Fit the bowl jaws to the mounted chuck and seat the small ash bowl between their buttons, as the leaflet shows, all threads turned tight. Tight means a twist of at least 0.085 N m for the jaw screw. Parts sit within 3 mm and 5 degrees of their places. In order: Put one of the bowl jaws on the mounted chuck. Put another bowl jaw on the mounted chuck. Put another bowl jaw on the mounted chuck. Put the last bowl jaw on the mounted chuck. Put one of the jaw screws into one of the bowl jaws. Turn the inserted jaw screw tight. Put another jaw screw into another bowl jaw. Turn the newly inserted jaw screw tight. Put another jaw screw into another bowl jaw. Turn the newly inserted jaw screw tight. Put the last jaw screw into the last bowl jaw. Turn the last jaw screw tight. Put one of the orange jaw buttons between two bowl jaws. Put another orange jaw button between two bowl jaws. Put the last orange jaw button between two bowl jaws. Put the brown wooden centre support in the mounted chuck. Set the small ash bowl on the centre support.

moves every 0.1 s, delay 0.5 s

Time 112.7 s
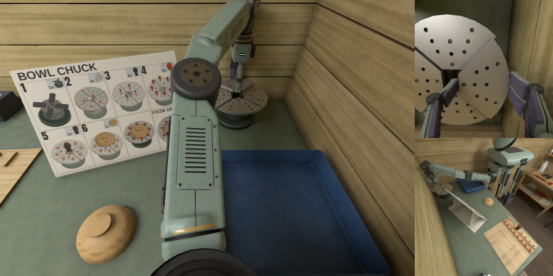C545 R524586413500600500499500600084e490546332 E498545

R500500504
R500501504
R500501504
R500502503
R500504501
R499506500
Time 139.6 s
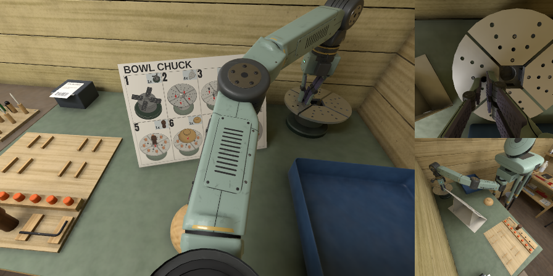C545 R579585388500600500593500463008e512546331 E498545

R501500503500560500500
R502500503500560500500
R503500503500560500500
R503500502500560500500
R503500502500561499500
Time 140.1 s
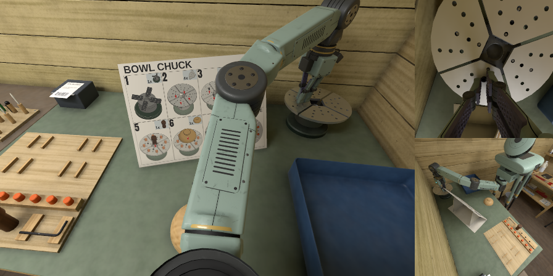C545 R578585389500600500520500402008e512547331 E498545

R503500501500559499500
R504500500500559500500
R504500499500556500500
R502500499500535500500
R501500499500513500510
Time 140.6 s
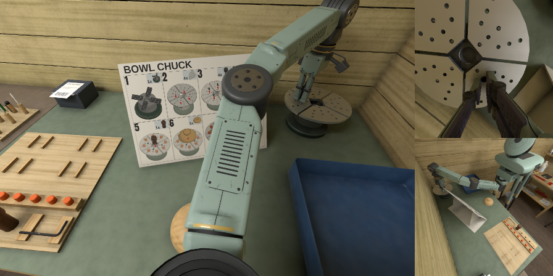C545 R578585391499600500420499440008e516548331 E498545

R500500500500502500508
R500500500500495500500
R498501501500474500500
R497500500500453500500
R497499500500443500500
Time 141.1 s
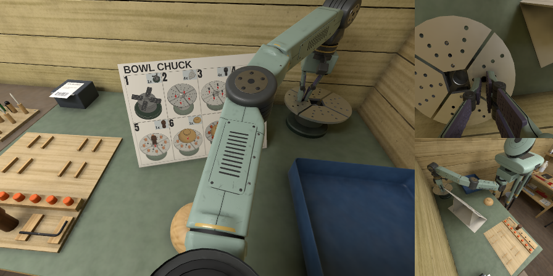C545 R580585391500600500405500531008e517549331 E498545

R497500499500441500500
R497500498500440500500
R497500498500440500500
R498499498500441500500
R499500497500441500500
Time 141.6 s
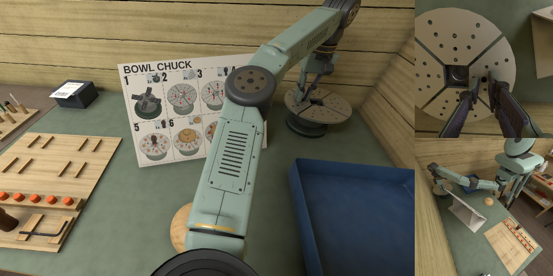C545 R579585391500600500400500497016e517549331 E498545

R500500497500440500500
R500500497500441500500
R501500497500439500500
R501500497500441500500
R502500498500441500500
